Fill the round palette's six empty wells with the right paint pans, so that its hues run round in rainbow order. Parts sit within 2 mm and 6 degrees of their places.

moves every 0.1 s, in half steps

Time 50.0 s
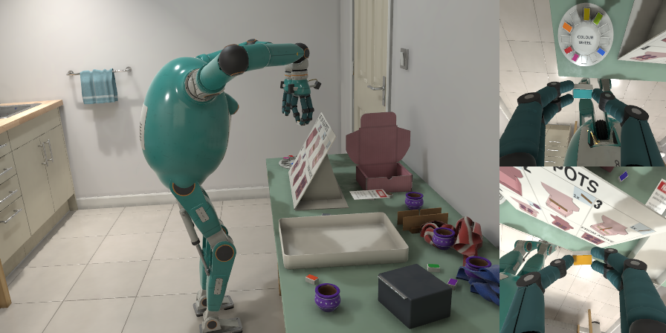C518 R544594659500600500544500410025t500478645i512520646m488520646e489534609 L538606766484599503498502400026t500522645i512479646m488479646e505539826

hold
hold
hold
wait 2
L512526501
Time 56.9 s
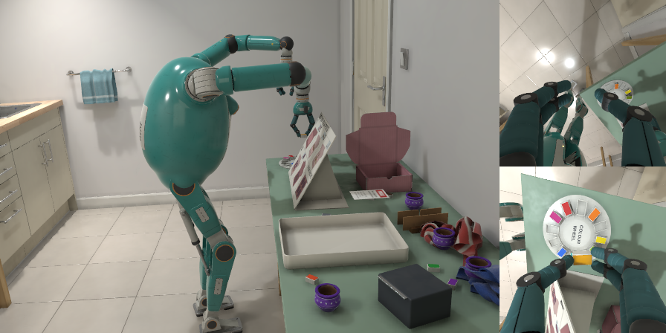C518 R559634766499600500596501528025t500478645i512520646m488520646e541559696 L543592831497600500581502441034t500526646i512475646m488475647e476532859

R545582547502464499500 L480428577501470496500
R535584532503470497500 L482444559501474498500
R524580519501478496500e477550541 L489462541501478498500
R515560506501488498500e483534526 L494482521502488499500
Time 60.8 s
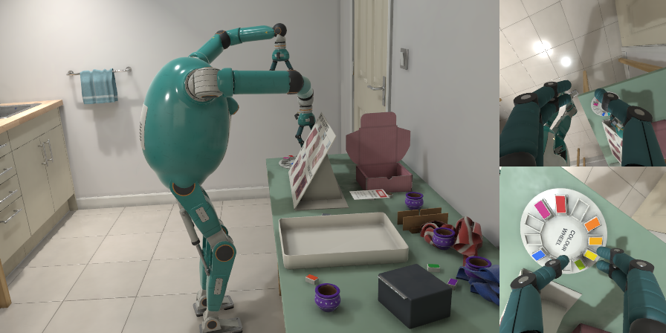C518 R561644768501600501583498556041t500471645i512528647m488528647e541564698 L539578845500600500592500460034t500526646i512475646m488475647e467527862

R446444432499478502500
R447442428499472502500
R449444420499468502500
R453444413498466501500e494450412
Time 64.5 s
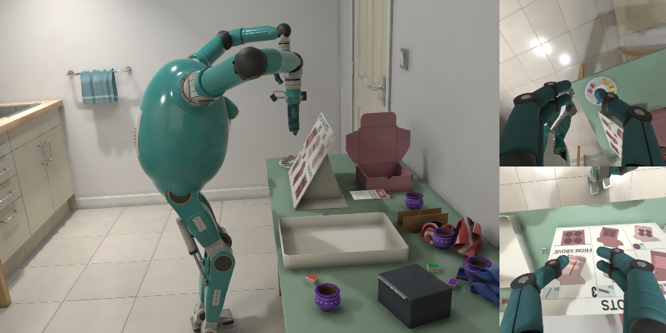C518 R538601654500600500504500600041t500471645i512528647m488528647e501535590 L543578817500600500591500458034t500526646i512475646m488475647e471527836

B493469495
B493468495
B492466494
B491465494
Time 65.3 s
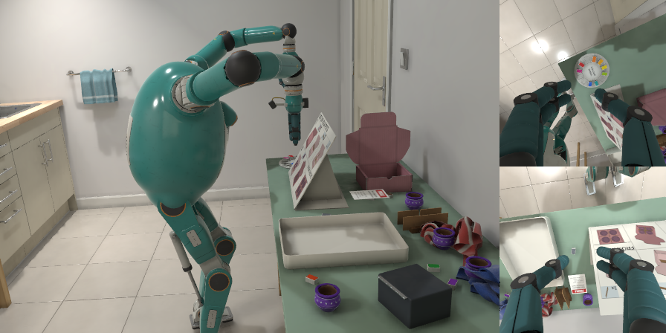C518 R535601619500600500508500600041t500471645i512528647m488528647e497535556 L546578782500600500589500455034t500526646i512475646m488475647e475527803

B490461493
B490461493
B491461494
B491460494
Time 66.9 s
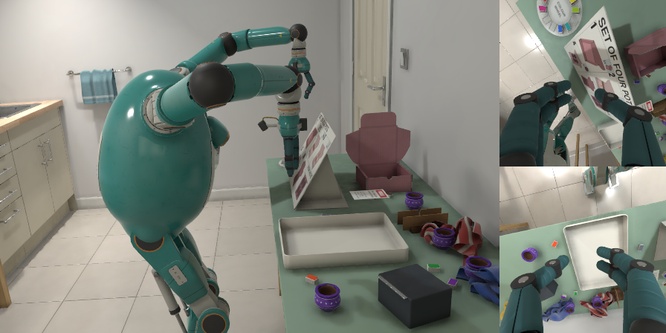C518 R524601543500600500515500599041t500471645i512528647m488528647e481535483 L548578704500600500585500448034t500526646i512475646m488475647e479527731

B493470495
B494472495
B494474496
B494475496
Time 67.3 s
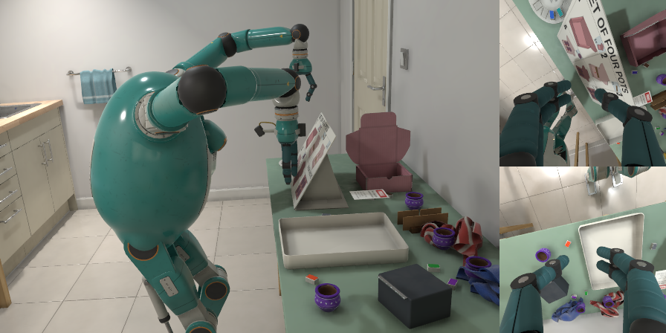C518 R522601529500600500517500599041t500471645i512528647m488528647e478535470 L548578690500600500585500447034t500526646i512475646m488475647e479527718

B495477496
B495479496
B495481497
B496483498
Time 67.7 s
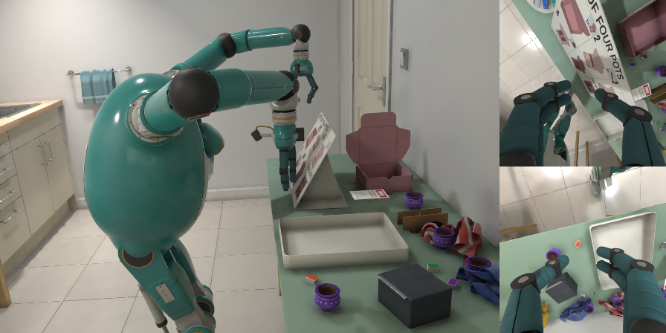C518 R520601519500600500518500598041t500471645i512528647m488528647e475535459 L548578680500600500584500446034t500526646i512475646m488475647e479527708

B497485498
B497487498
B498490498
B498492498
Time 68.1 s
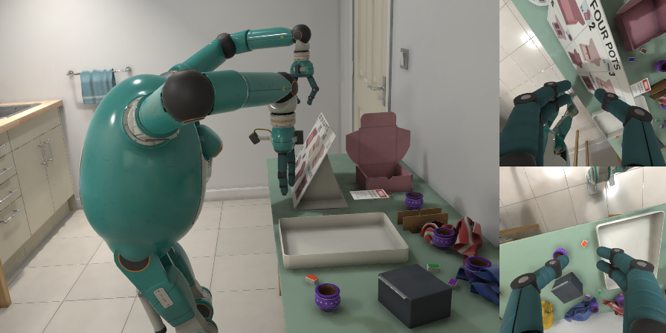C518 R519601512500600500519500598041t500471645i512528647m488528647e473535453 L547578672500600500584500445034t500526646i512475646m488475647e479527701

B498494499
B499496500
hold
B502498499
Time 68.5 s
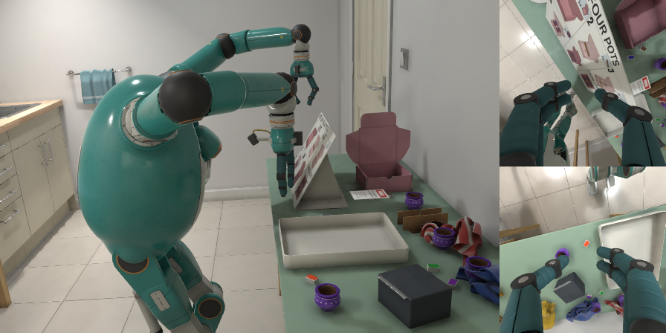C518 R518601510500600500519500598041t500471645i512528647m488528647e473535451 L547578670500600500583500445034t500526646i512475646m488475647e479527699

B504494498
B506489498
B509484498
B511480497
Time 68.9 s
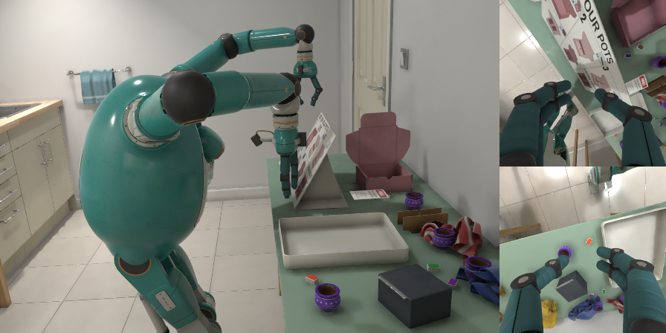C518 R520601505500600500519500598041t500471645i512528647m488528647e475535447 L550578666500600500583500444034t500526646i512475646m488475647e483527695

B513477496
B515474496
B517471496
B519468495
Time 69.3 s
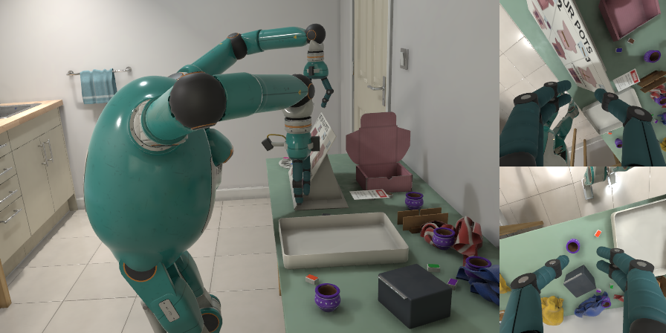C518 R527601493500600500520500598041t500471645i512528647m488528647e481535435 L559578653500600500582500443034t500526646i512475646m488475647e491527684

B520466494
B521464494
B521463494
B521463494
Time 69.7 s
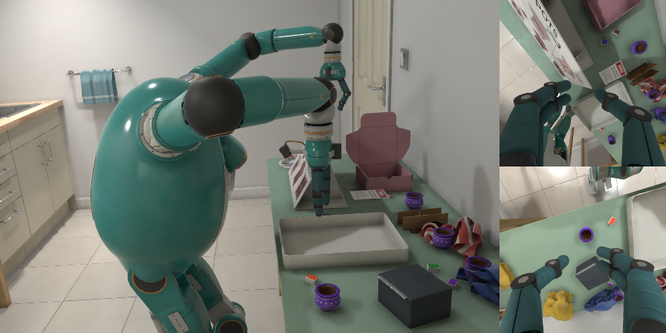C518 R536601476500600500522500597041t500471645i512528647m488528647e488535419 L571578636500600500581500442034t500526646i512475646m488475647e503527667

B521463494
B521464494
B521465494
B520466495
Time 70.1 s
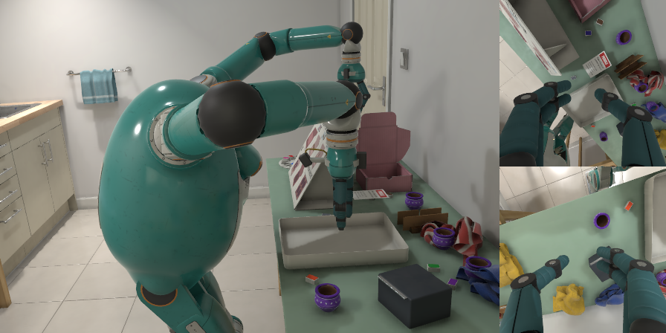C518 R544601459500600500524500597041t500471645i512528647m488528647e496535403 L582578617500600500580500440034t500526646i512475646m488475647e516527650

B518468495
B516471495
B515474496
B513477497
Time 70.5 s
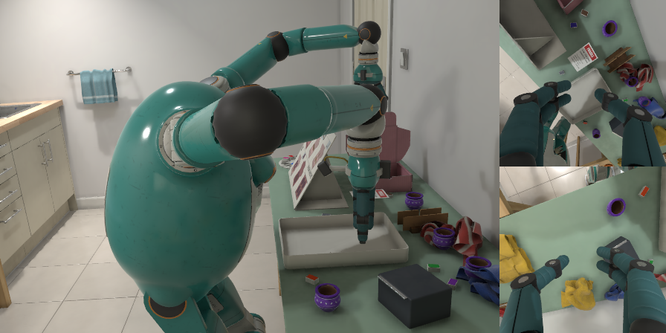C518 R551601444500600500525500597041t500471645i512528647m488528647e502535389 L591578602500600500579500439034t500526646i512475646m488475647e525527637

B511481497
B509485497
B506490498
B504494499
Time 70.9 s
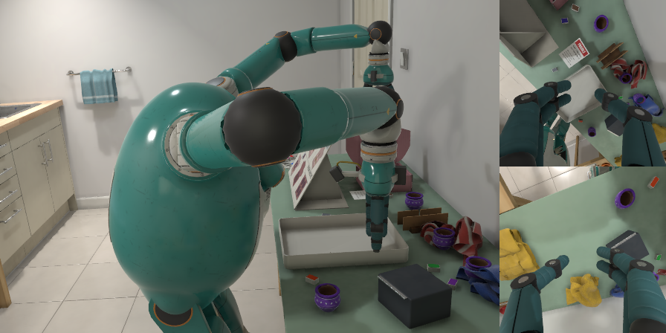C518 R554601437500600500526500596041t500471645i512528647m488528647e505535382 L596578594500600500579500439034t500526646i512475646m488475647e530527629

hold
hold
hold
hold
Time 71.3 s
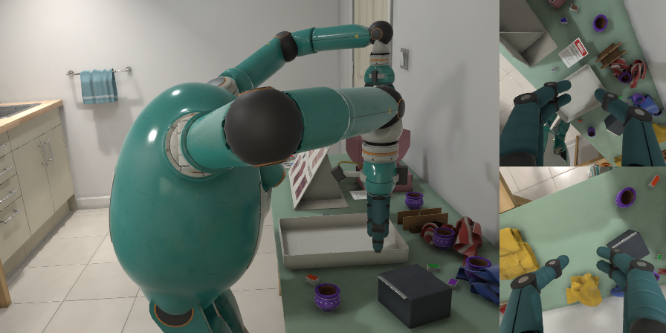C518 R555601437500600500526500596041t500471645i512528647m488528647e505535382 L596578594500600500579500439034t500526646i512475646m488475647e530527629

hold
L498516474500496500500t500502500i500498500m500498500
L496534448498492500500t500503500i500496500m500497500
L494550422498490500500
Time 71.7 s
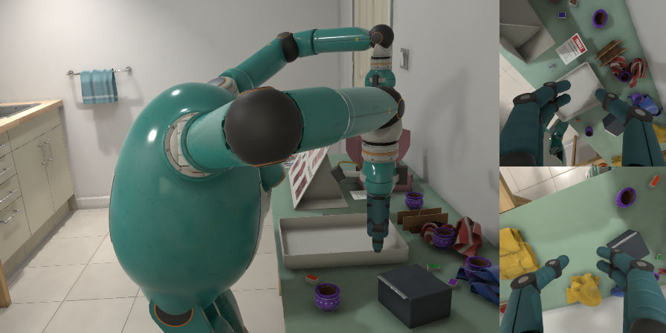C518 R555601437500600500526500596041t500471645i512528647m488528647e505535382 L596582589500600500581500441037t500528646i512474646m488474647e532528628

L494562404498488500500m500498500
L494570394498488500500
L494570392498488500500e546514452
L494570392496486502500e548516444
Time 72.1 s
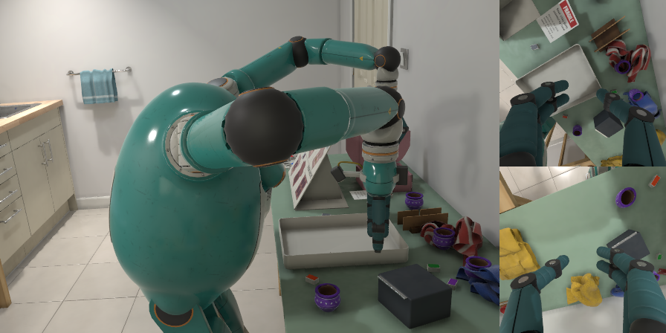C518 R555601436500600500526500596041t500471645i512528647m488528647e505535382 L594597566500600499586500449041t500529646i512471646m488472647e541532619

L496570392496486500500
L500574392496486500500
L504574394496484500500
L510574398496482500500
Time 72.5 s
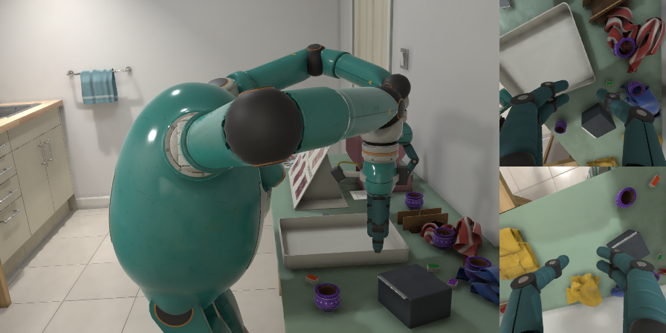C518 R555601436500600500526500596041t500471645i512528647m488528647e505535382 L594613542499600496591499459041t500529646i512471646m488472647e552538604

L518578402496482502500
L532582412496484502500
L544582426498484500500
L554578446498486498500
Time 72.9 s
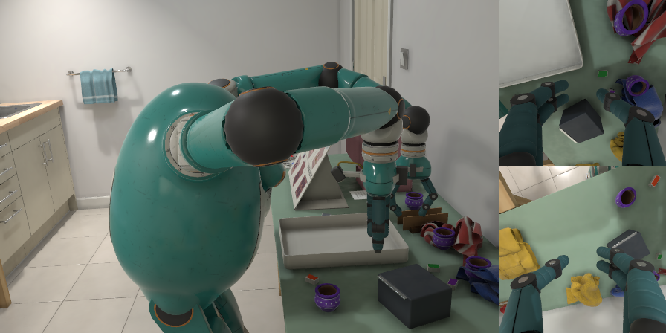C518 R555601436500600500526500596041t500471645i512528647m488528647e505535382 L600631523498600494596501471041t500529646i512471646m488472647e560551584

L560574462498488498500
L556568478
L548558488
L530544496
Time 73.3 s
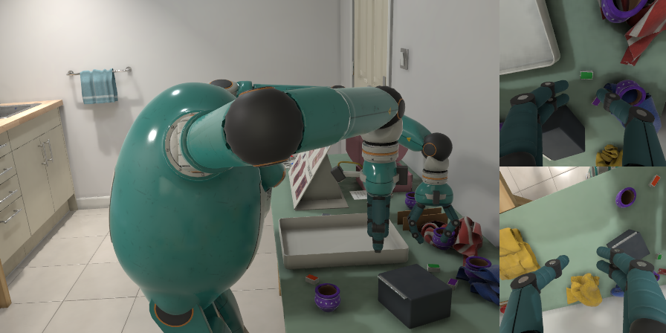C518 R555601436500600500526500596041t500471645i512528647m488528647e505535382 L612646516498600493597501477041t500529646i512471646m488472647e560566568

L512532498
L504516500
L502506502
L502500502500500500500
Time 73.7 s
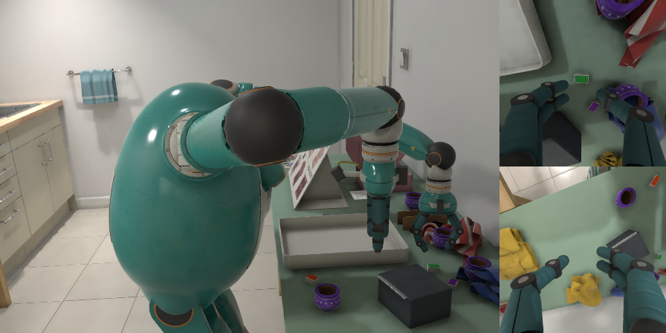C518 R555601437500600500526500596041t500471645i512528647m488528647e505535382 L614650516498600493597500477041t500529646i512471646m488472647e560569566

hold
hold
L498514500
L496530500500498500500
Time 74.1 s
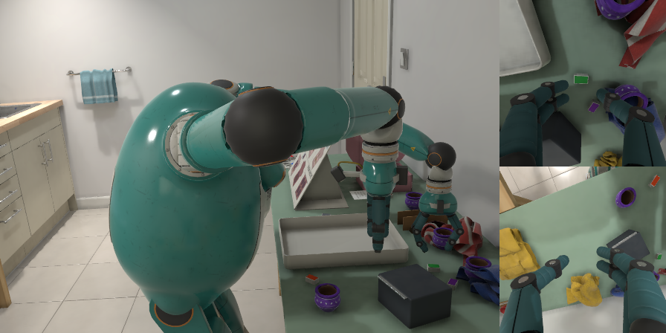C518 R555601436500600500526500596041t500471645i512528647m488528647e505535382 L614650516498600493597500477041t500529646i512471646m488472647e560570565

L494540500
L496542500t500499500m500501500
L498538498t500496499i500502500m500503499
L500532498t500496500i500503500m500504500
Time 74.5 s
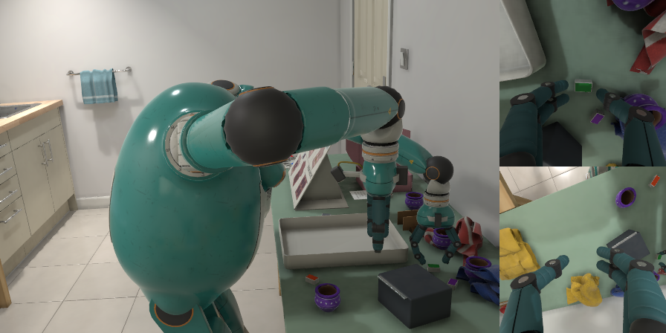C518 R555601436500600500526500596041t500471645i512528647m488528647e505535382 L613659516498600493597500478040t500529646i512471646m488472647e558576563

L500524500t500495500i500504500m500505500
L500516498t500496500i500504500m500504500
L500508500t500495500i500504500m500505500
Lt500495500i500504500m500505500
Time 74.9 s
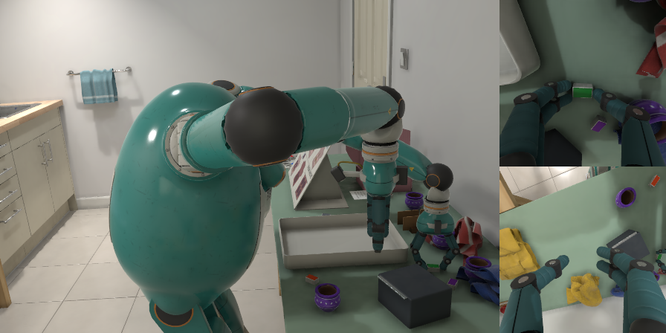C518 R555601436500600500526500596041t500471645i512528647m488528647e505535382 L613664516498600493597500478029t500523645i512476646m488477647e557578561

L500498500t500495500i500504500m500505500
L500496500t500501500i500504500m500499500
L500492500t500497499i500501500m500503499
L502486502t500493497i500503499m500506498
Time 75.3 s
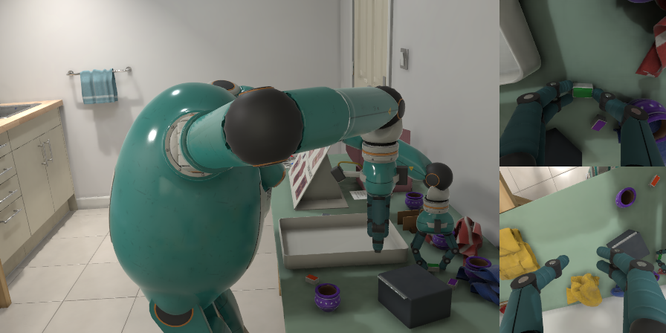C518 R555601436500600500526500596041t500471645i512528647m488528647e505535382 L612663516498600493597500478028t500523646i512478647m488478647e558578561

L502480502t500488496i500506498m500509497
L500476502t500488496i500507498m500509497
L498484500
Li500507498
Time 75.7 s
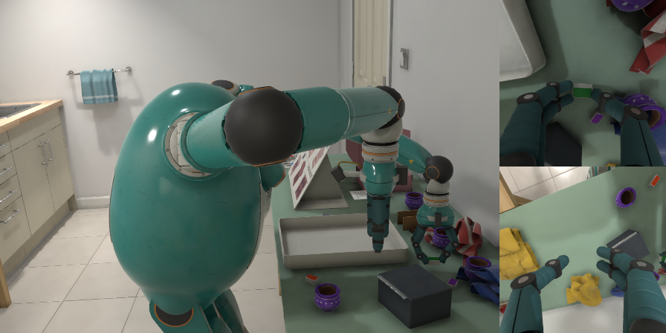C518 R555601436500600500526500596041t500471645i512528647m488528647e505535382 L613659516498600493597500478025t500520645i512478646m488479646e559575564

L500500500
hold
R502502504t500495500i500504500m500504500 L500496500
R514508520500500498500t500487500i500513500m500513500 L498482500500494500500
R530518540498500494500t500481500i500519500m500519500 L496462502500486500500
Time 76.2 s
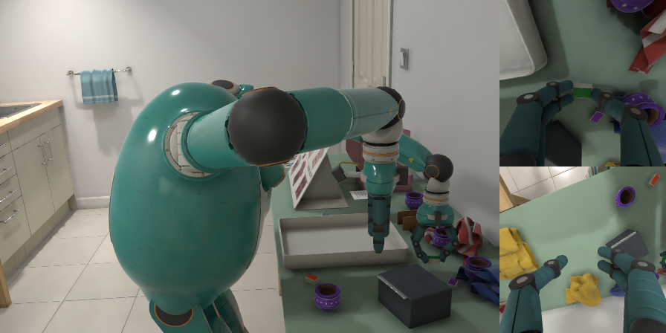C518 R556602438500600500526500596049t500466645i512532647m488532647e507535382 L612657516498600493598500479025t500520645i512478646m488479646e559573564

R546530562498500492500 L490436504500476500500
R556538578498498490500 L482414504500466500500e510422544
R562544586498498490500 L474398506502456502500
R564546588498500490500 L468392512502450502500
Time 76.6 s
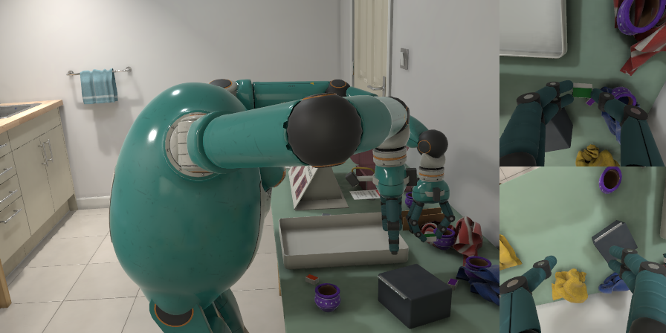C518 R568610454507600498525500597079t500452645i512547647m488547647e527540392 L609639517500600494600500504025t500520645i512478646m488479646e561558573

R566548588498500488500 L468392520500444502500
R566548590498498488500e582528580 L470392528500440502500
R568548590498498488500 L474392538500438502500
R568548588498498488500 L478394546500438502500
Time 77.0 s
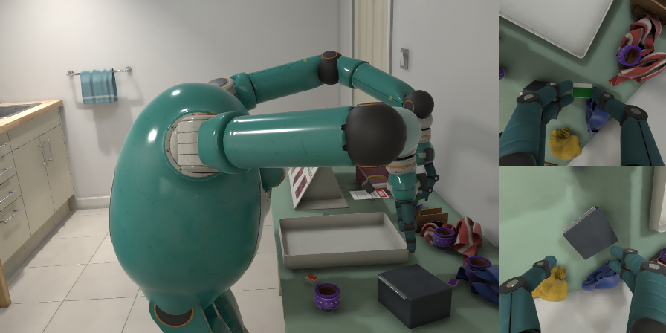C518 R583620474514599496525500597079t500451645i512548647m488548647e546547409 L602615523503600495588500547025t500520645i512478646m488479646e558539585

R568550586498500488500 L482396556500438502500
R570552584498500488500 L484400560500440500500
R570554580498498488500 L486400566500442500500
R568556576498498490500 L486402568500446502500
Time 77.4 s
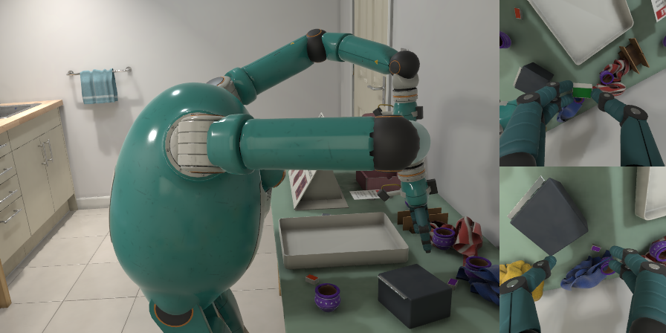C518 R597630490521598495524500597079t500451645i512548647m488548647e557557430 L599596534505600496563500578025t500520645i512478646m488479646e550525597

R566564566498500490500e522542592 L488408568498452500500
R562574556498500492500 L490416564498456500500
R552574538500498492500 L492436552500464500500
R540574518500498494500 L496458538500474500500
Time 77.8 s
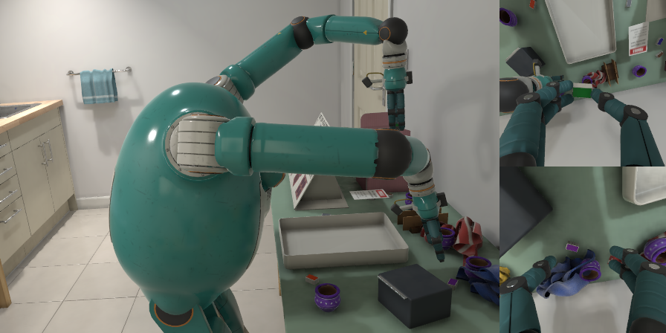C518 R612647505527596493524500597079t500451645i512548647m488548647e560568448 L596575550507600497528501596025t500520645i512478646m488479646e541516606

R528556504 L498478518500486500500
R514534498500500498500
R506514498 Lt500490497i500508497
hold
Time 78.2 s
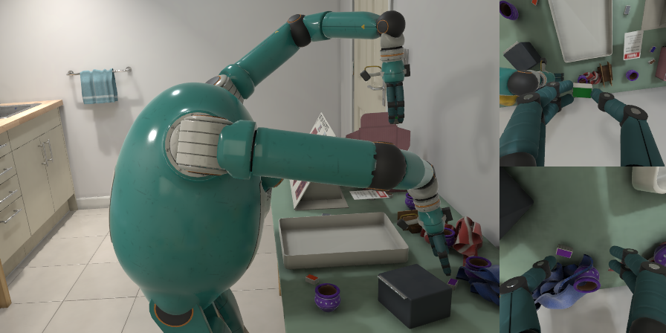C518 R615655506528596493524500597079t500451645i512548647m488548647e559574453 L596572553507600498522501597025t500520645i512478646m488479646e540515608

hold
hold
R508510500
R514520502
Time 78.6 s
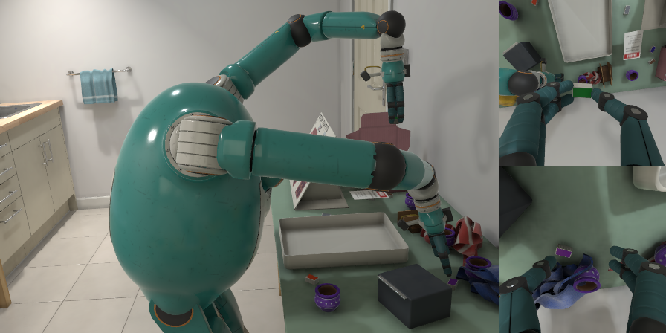C518 R616656506528596493524500597079t500451645i512548647m488548647e559574453 L596572553507600498523501597025t500521645i512478646m488479646e540515608

R514524504
R514520504500500498500
R510516502
R504512500
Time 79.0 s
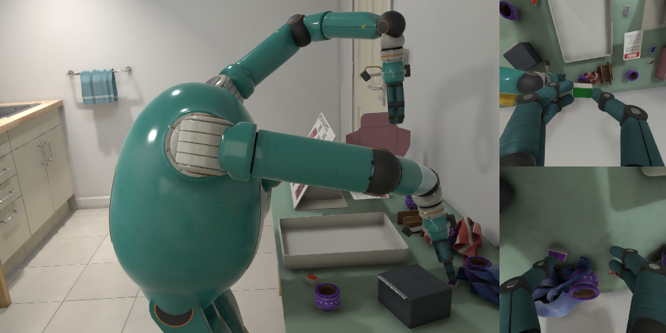C518 R619661506529596493524500597079t500451645i512548647m488548647e558578457 L596572553507600498523501597025t500521645i512478646m488479646e540515608

R502510500
hold
R498506500
R496506500
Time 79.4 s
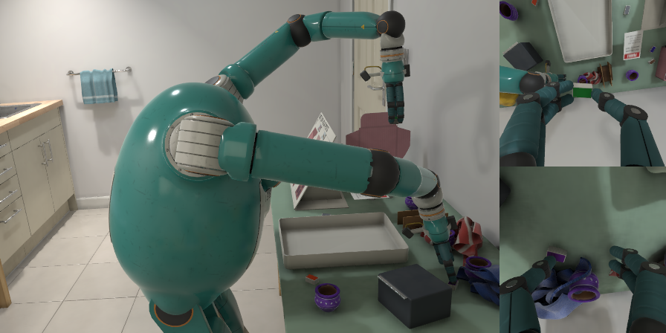C518 R619662506529595492524501597080t500451645i512548647m488548647e558578458 L596572553507600498523501597025t500521645i512478646m488479646e540515608

R492506502
R486506502
R480506506t500501501
R478504510t500502501
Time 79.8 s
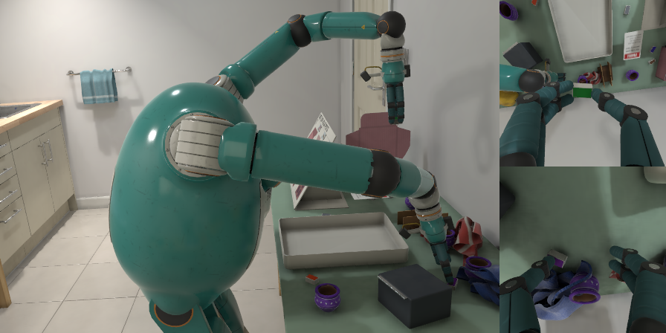C518 R618662506529595492524501597081t500449645i512548647m488548647e558578457 L596572552507600498523501597025t500521645i512478646m488479646e540515608

R478504516t500503501e502494500
R480502520 Le496492498
R482498528
R482500532
